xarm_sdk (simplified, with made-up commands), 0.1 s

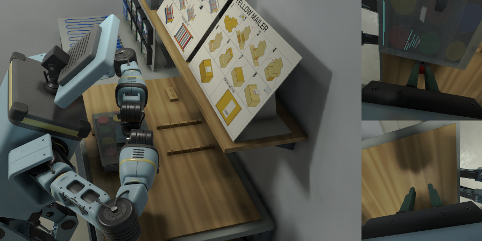R 349 -255 131, 0 0 -100, -100 0 0, 32. L 353 -78 109, 0 0 -100, 100 0 0, 16. Base. Camera 109 -1213 1208, 28 73 -62, 95 -30 8
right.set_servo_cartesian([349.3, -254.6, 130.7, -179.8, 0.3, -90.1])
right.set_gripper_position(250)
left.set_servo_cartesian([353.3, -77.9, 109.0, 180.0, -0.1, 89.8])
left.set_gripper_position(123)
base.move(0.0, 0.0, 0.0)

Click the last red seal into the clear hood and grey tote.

right.set_servo_cartesian([349.4, -254.5, 130.6, -179.8, 0.3, -90.1])
left.set_servo_cartesian([355.0, -77.0, 93.0, 180.0, -0.1, 89.8])
left.set_gripper_position(1)
